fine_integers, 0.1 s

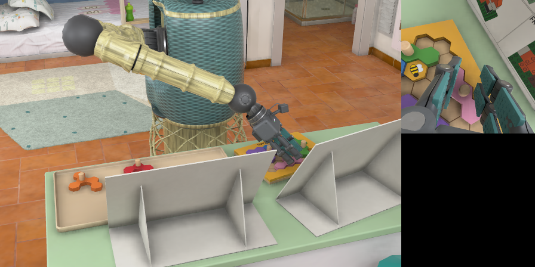R 656 203 58, 22 65 -73, 95 -31 1, 32. Camera 1956 -236 853, -87 11 -47, 13 99 -2
65565,20346,5772,-20923,-15146,-8298,3151

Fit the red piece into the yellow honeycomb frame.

65581,20325,6355,-20933,-15152,-8292,3154
